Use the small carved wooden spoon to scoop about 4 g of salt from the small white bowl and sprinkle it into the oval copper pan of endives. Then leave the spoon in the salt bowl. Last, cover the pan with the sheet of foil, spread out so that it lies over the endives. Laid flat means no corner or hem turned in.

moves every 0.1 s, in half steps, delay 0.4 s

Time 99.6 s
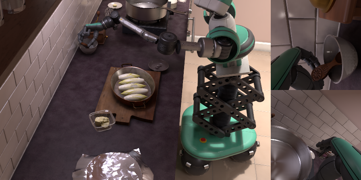C538 R545726800467594511411465529096t515488623i521606624m504606625r487607622l472604602e605743849 L439776698463571440591514460032t514478624i524432625m506431625r490457556l478458551e549756672

L497492487539500491500
L496492484537500491500
L497496481537500491500t500487497i499505499m500511496
L499498479538498489500t499494499i500500501m500511496
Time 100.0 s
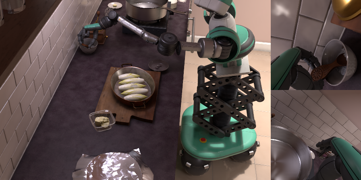C538 R545726800467594511411465529096t515488623i521606624m504606625r487607622l472604602e605743849 L439776698468585459592517465031t515478624i524433625m506431625r490457556l478458551e549756669

L508498475536494487500t499499500i501497501m500508497
L517496475533492484500t499498500m500509497
L518496480527492484500t499495499i500499500m500509497
L514496487518494488500t499496499i500499500m500507498
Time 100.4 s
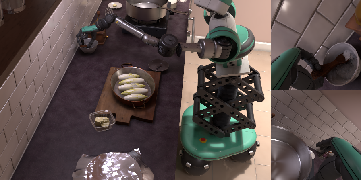C538 R545726800467594511411465529096t515488623i521606624m504606625r487607622l472604602e605743849 L439776695476596487594520471023t517473623i523441624m506430626r490457556l478458551e549757666

L508498492510496492500m500506498
Lr500500501
L500498500500500500500
hold
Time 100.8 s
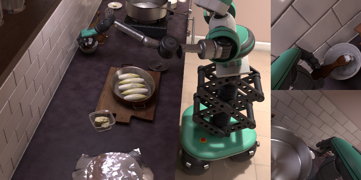C538 R545726799467594511411465529096t515488623i521606624m504606625r487607622l472604602e605743849 L442776692485599502597515479026t517476624i523438624m506431625r490457556l478458551e550757663

hold
hold
hold
hold
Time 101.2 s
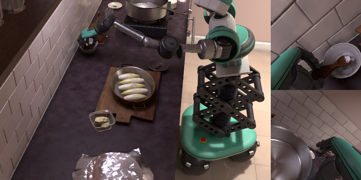C538 R545726800467594511411465529096t515488623i521606624m504606625r487607622l472604602e605743849 L442776692486599503597514479027t516476624i523437624m506431625r490457557l478458551e550757663

hold
hold
L503492495509500498500
L504486491521500499500
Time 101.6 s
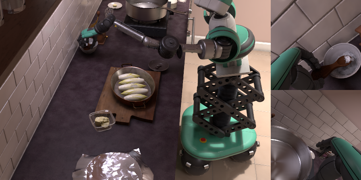C538 R545726800467594511411465529096t515488623i521606624m504606625r487607622l472604602e605743849 L442776692486599503597514479027t516476624i523437624m506431625r490457557l478458551e550757663

L506486483531498500500t498495499l501500501
L507490479535496499500
L505494479530496497500t500494499i500501500m500503499e511510466
L505498487523496498500t501494499i500502500m500502500r500500499
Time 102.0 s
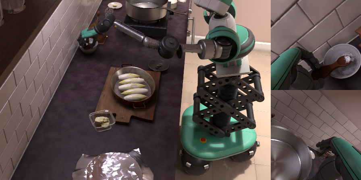C538 R545726800467594511411465529096t515488623i521606624m504606625r487607622l472604602e605743849 L443774691487598512597516481027t516476624i523437624m506431625r490457557l478458551e550757662

L503498495513498499500t500503502i500498501m500499502r500503509l500503508
Lt500504502i500497501m500497502
Lt500498500i500501500m500501500r500502507l500502506
Lt500498500i500500501m500501500r500500503l501500502
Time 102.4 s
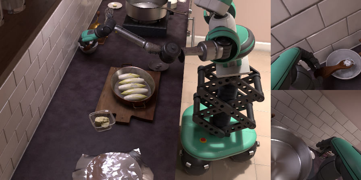C538 R545726800467594511411465529096t515488623i521606624m504606625r487607622l472604602e605743849 L444773689487595530598517487017t515469623i523438624m506437623r490457557l478458552e552760654

Lt500494499i500502500m500503499r501500500l501500500
Lt500502501i500499501m500499501r500500501
Lt500501501m500499501
Ll500500501
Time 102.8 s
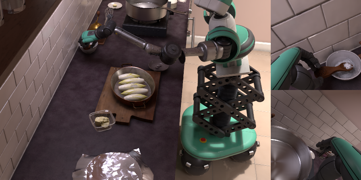C538 R545726800467594511411465529096t515488623i521606624m504606625r487607622l472604602e605743849 L444773689487594532598518487017t515469624i523437625m506437625r490460565l478461559e552760654

hold
hold
hold
hold
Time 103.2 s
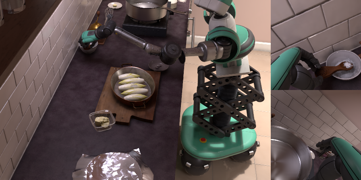C538 R545726800467594511411465529096t515488623i521606624m504606625r487607622l472604602e605743849 L444773689487594532598518487019t515470625i523436626m506436626r490460566l479461560e552760654

L501496502496500501500
L502492507489500501500
L501488511483500504500
L503486513479500503500
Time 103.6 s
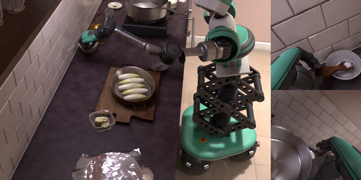C538 R545726800467594511411465529096t515488623i521606624m504606625r487607622l472604602e605743849 L444773689487594532598518487019t515470625i523436626m506436626r490460566l479461560e552760654

L503486513477500502500
L503486513474500504500
L502486515472500505500
L502484517467500506500
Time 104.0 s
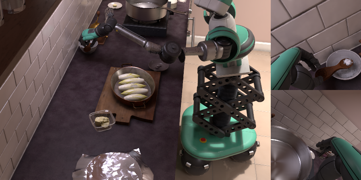C538 R545726800467594511411465529096t515488623i521606624m504606625r487607622l472604602e605743849 L444771690486597521597518485019t515470625i523436626m506436626r490460566l479461560e551758656

L502484517463500507500
L502484517463502507500
L504488517463502507500
L504492517463502507500
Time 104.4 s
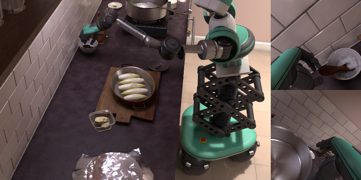C538 R545726800467594511411465529096t515488623i521606624m504606625r487607622l472604602e605743849 L444768692482598501597517482019t515470625i523436626m506436626r490460566l479461560e551755660

L503500519465502508500
L501508521465502508500
L500514523463502507500
L503516521465502508500e498498516
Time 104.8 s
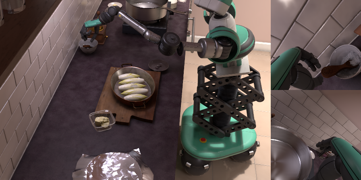C538 R545726800467594511411465529096t515488623i521606624m504606625r487607622l472604602e605743849 L445766695477594475596517476019t515470625i523436626m506436626r490460566l479461560e550752664

L504512517472502505500
L501508511481502503500
L501504504489500501500
L501502502496500501500
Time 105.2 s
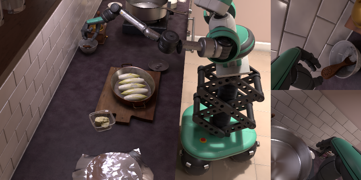C538 R545726800467594511411465529096t515488623i521606624m504606625r487607622l472604602e605743849 L445768698472583452594515470019t515470625i523436626m506436626r490460566l479461560e550752669

hold
hold
L500500498
hold
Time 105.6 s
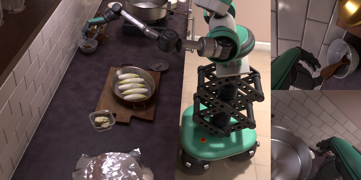C538 R545726800467594511411465529096t515488623i521606624m504606625r487607622l472604602e605743849 L445768700470578445594514468019t515470625i523436626m506436626r490460566l479461560e549752670

hold
hold
hold
hold
hold
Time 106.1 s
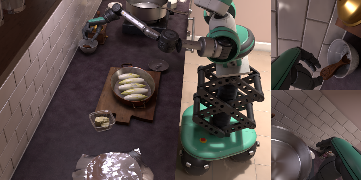C538 R545726800467594511411465529096t515488623i521606624m504606625r487607622l472604602e605743849 L445769700470578445594514468019t515470625i523436626m506436626r490460566l479461560e549752670

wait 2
L508500502508500500500t500502500i500499500m500499500
L513502505521500499500t500507500i500493500m500493500
L518506509531502500500t500513500i500488500m500487500
L522506510535502501500t500516500i500484500m500484500
L526508511537502499500
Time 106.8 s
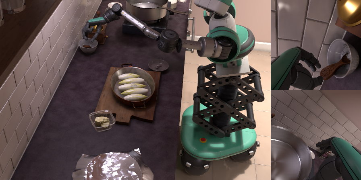C538 R545726800467594511411465529096t515488623i521606624m504606625r487607622l472604602e605743849 L445769700470578445594514468019t515470625i523436626m506436626r490460566l479461560e549752669

L526508511540502498500i500493499
L524508510539502500500
L524508510539500500500e514520452
L526512511540500498500
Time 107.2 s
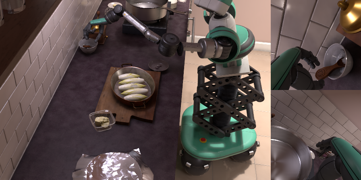C538 R545726800467594511411465529096t515488623i521606624m504606625r487607622l472604602e605743849 L449771703469589467593522472049t515485625i523421626m506421626r490460566l479461560e551755660

L525514508537502499500
L519520505527502501500
L512528501513502499500
L508530502504500499500
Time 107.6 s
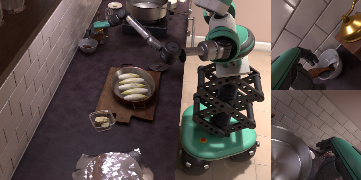C538 R545726800467594511411465529096t515488623i521606624m504606625r487607622l472604602e605743849 L454773706469595490593528477054t515488625i523418625m506419626r490460566l479461560e553760650

L506528501502500499500
L506528500
L505526497
L507522498
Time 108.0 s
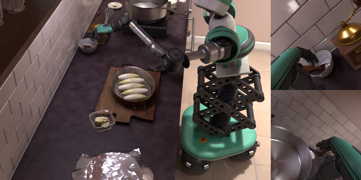C538 R545726799467594511411465529096t515488623i521606624m504606625r487607622l472604602e605743849 L457778707469595506593531481054t515488625i523418625m506419626r490460566l479461560e556765644

L511518499
L515510498
L517504496
L518502494
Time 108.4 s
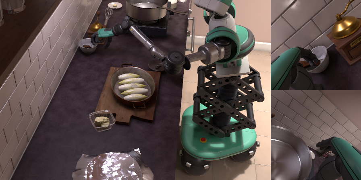C538 R545726800467594511411465529096t515488623i521606624m504606625r487607622l472604602e605743849 L459784707470595507593531481054t515488625i523418625m506419626r490460566l479461560e556768643

L518500494
L518500494i500501501
L520498495m500501499
L520500495i500501500
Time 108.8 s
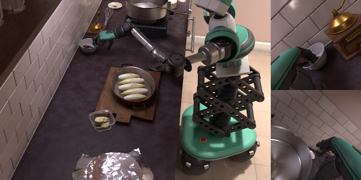C538 R545726800467594511411465529096t515488623i521606624m504606625r487607622l472604602e605743849 L461785706470595507593531481055t515488625i523418625m506418626r490460566l479461560e558769640

L518498492e510494486
L518500494e510492486
L517498496
L511496497
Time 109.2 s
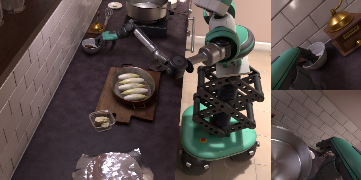C538 R545726800467594511411465529096t515488623i521606624m504606625r487607622l472604602e605743849 L465785705470595507593531481055t515488625i523418626m506418625r490460566l479461560e560769637

L504488499
L498470500
L494456500498500500500
L492450500494500499500
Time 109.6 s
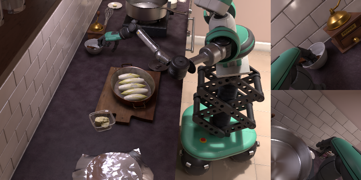C538 R545726800467594511411465529096t515488623i521606624m504606625r487607622l472604602e605743849 L469785704470595506593531481055t515488625i523418625m506418625r490460566l479461560e562768634

L486452498488498499500
L478468497476498496500
L472484495467496494500
L470492495463496493500
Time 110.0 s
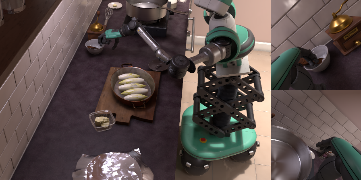C538 R545726800467594511411465529096t515488623i521606624m504606625r487607622l472604602e605743849 L468779704470595506593531481054t515488625i523419625m506419625r490460566l479461560e560765637

L469494492462496494500
L469494492462496494500
L469496492460496494500
L471496493461496492500
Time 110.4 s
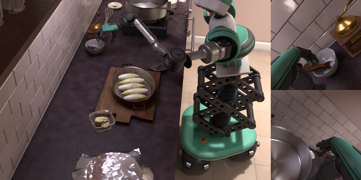C538 R545726800467594511411465529096t515488623i521606624m504606625r487607622l472604602e605743849 L463773703474596488595523478054t515488625i523419625m506419625r490460566l479461560e555760646

L471496493463496493500
L477496494470498496500
L483498496478498498500
L491498496488498499500
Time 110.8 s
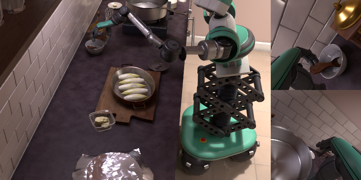C538 R545726800467594511411465529096t515488623i521606624m504606625r487607622l472604602e605743849 L457772700479590461596511476054t515488625i523419625m506419625r490460566l479461560e551754660

hold
hold
hold
hold
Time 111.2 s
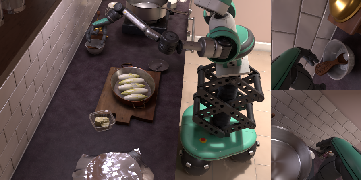C538 R545726800467594511411465529096t515488623i521606624m504606625r487607622l472604602e605743849 L453772698484581444597503476054t515488625i523419625m506419625r490460566l479461560e549752669

hold
hold
hold
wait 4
L493502502500504498500
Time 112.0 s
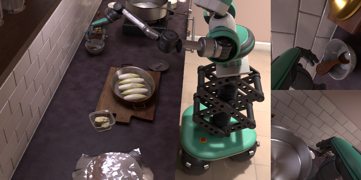C538 R545726800467594511411465529096t515488623i521606624m504606625r487607622l472604602e605743849 L453771698484581443597503477054t515488625i523419625m506419625r490460566l479461560e549752669

L484506504501510494500
L478508505502514492500
L477510500502512492500
L484514498501508494500
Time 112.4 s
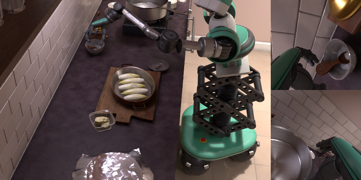C538 R545726800467594511411465529096t515488623i521606624m504606625r487607622l472604602e605743849 L452772698484581443597502476054t515488625i523419625m506419625r490460566l479461560e549752670

L491514494
L496514491
L497514489
L498512491
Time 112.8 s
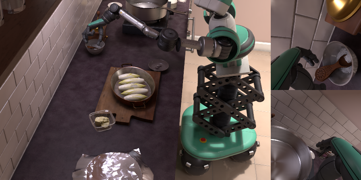C538 R545726800467594511411465529096t515488623i521606624m504606625r487607622l472604602e605743849 L448774698484582446595497468054t515488625i523419625m506419625r490460566l479461560e549752675

L500508494
hold
hold
hold
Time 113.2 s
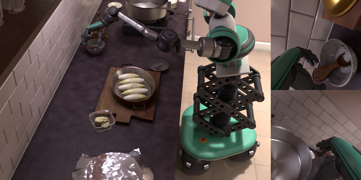C538 R545726800467594511411465529096t515488623i521606624m504606625r487607622l472604602e605743849 L447777697484582446595497468054t515488625i523419625m506419625r490460566l479461560e549754673

hold
hold
hold
L500496500
hold
L502498500
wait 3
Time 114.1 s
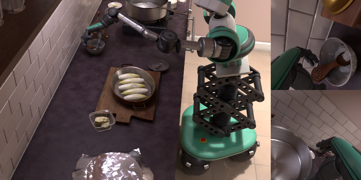C538 R545726800467594511411465529096t515488623i521606624m504606625r487607622l472604602e605743849 L447777696484582446595497468054t515488625i523419625m506419625r490460566l479461560e549754673

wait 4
L500500498t500498499i500502500m500502500
L499502498t500492499i500508500m500507500e503494497
Lt500488500i500512500m500511501
L500500498t500489500i500512500m500511500
Lt500490500i500511500m500511500
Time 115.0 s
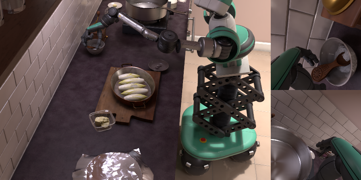C538 R545726800467594511411465529096t515488623i521606624m504606625r487607622l472604602e605743849 L447777696484582446595497468054t515488625i523419625m506419625r490460566l479461560e549754672

Lt500501500i500501500m500501500
Lt500494498i500501499m500503498r500500499l500500499
Lt501486496i499503498m500505497r500500497l501500497
L500500500t501488497i500503499m500505498
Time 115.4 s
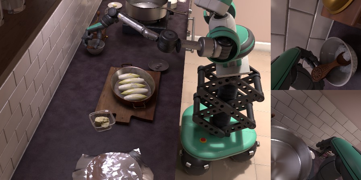C538 R545726800467594511411465529096t515488623i521606624m504606625r487607622l472604602e605743849 L447778696484582446595497468034t515478625i523429626m506429626r490460566l479461560e549753672

Lt501488498i500505499m500506498r500500497
Lt500490498m500507498r500500497l501499497
Li499505499
Lt500489498r500500497
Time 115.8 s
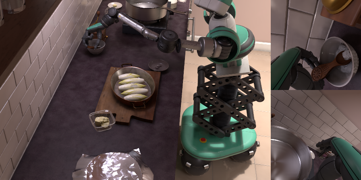C538 R545726800467594511411465529096t515488623i521606624m504606625r487607622l472604602e605743849 L447778696484582446595497468033t515477624i523430625m506429625r490460565l479461558e549753672

Lr500500497l500500498
hold
Lr500499497l500500498
hold
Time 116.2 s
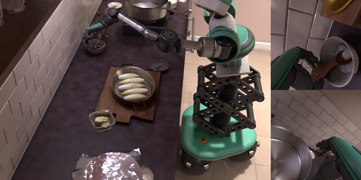C538 R545726800467594511411465529096t515488623i521606624m504606625r487607622l472604602e605743849 L447778696484582446595497468032t515477624i524431625m506429625r490460561l479460555e549753672

L500498498502500500500
L500494498504500499500r500499499l500499499
L499490496511502499500
L500486492517502498500
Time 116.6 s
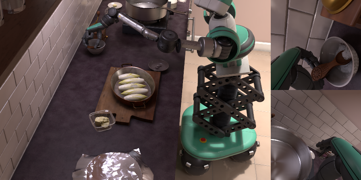C538 R545726800467594511411465529096t515488623i521606624m504606625r487607622l472604602e605743849 L447778696484582446595497468032t515477624i523431625m506429625r490460558l479460553e549753672

L501486488526500496500r499499499l500499499
L500490485531498493500
L502494486533496492500
L504496484534492490500
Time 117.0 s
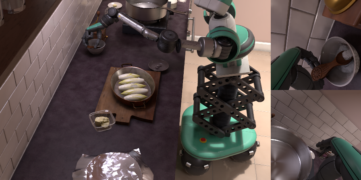C538 R545726800467594511411465529096t515488623i521606624m504606625r487607622l472604602e605743849 L447776695484586452594499467032t515477624i523431625m506429625r490459557l478459552e549753670

L504496484535490490500
L506494485534488494500
L506494485530490495500
L505494487523492498500
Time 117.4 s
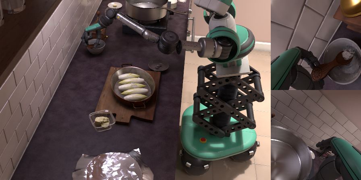C538 R545726800467594511411465529096t515488623i521606624m504606625r487607622l472604602e605743849 L447776694489595470595501469032t515477624i523431625m506429625r490458556l478458551e549753667

L504498493515496498500
hold
hold
L500498502500500500500
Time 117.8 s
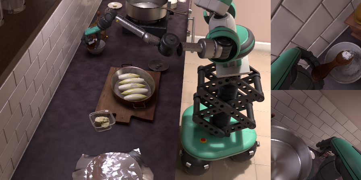C538 R545726800467594511411465529096t515488623i521606624m504606625r487607622l472604602e605743849 L448775691495600492597503476032t515477624i523431625m506429625r490458556l478458551e550754663

hold
hold
L510490484499498498500
L521480468498496493500
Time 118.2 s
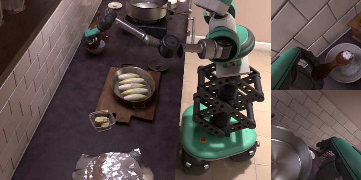C538 R545726800467594511411465529096t515488623i521606624m504606625r487607622l472604602e605743849 L449775691496600497597503477032t515477624i523431625m506429625r490458556l478458551e550755662

L530472448497494489500
L534470439495494486500
L539474429495494488500
L540482424496496491500t500487497i500505499m499507498r500499499
